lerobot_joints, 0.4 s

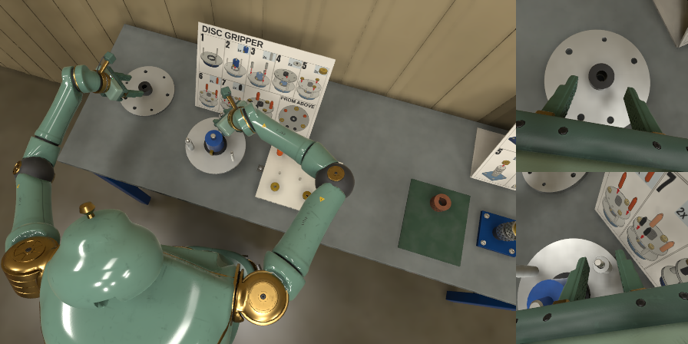R joints 91 32 -101 90 -110 46 -6, 575 -50 959, 33 50 -80, 82 -57 -1, 38. L joints 59 35 -42 65 -131 77 -55, 660 270 935, 43 -41 -81, -70 -71 -2, 65. Torso joints 350. Base. Camera 106 -219 2007, 28 3 -96, 13 -99 1
{"right_j1.pos": 90.5, "right_j2.pos": 31.6, "right_j3.pos": -100.7, "right_j4.pos": 90.2, "right_j5.pos": -110.2, "right_j6.pos": 45.6, "right_j7.pos": -5.9, "right_grip.pos": 34, "left_j1.pos": 59.4, "left_j2.pos": 34.9, "left_j3.pos": -41.9, "left_j4.pos": 64.6, "left_j5.pos": -130.7, "left_j6.pos": 77.1, "left_j7.pos": -55.2, "left_grip.pos": 59, "t1.pos": 349.9, "forward.pos": 0.0, "left.pos": 0.0, "turn_left.pos": 0.0}

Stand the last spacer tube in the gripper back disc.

{"right_j1.pos": 91.8, "right_j2.pos": 32.6, "right_j3.pos": -100.4, "right_j4.pos": 91.6, "right_j5.pos": -109.7, "right_j6.pos": 46.8, "right_j7.pos": -6.0, "right_grip.pos": 34, "left_j1.pos": 59.4, "left_j2.pos": 35.0, "left_j3.pos": -41.9, "left_j4.pos": 64.7, "left_j5.pos": -130.8, "left_j6.pos": 77.1, "left_j7.pos": -55.1, "left_grip.pos": 59, "t1.pos": 349.9, "forward.pos": 0.0, "left.pos": 0.1, "turn_left.pos": 0.0}
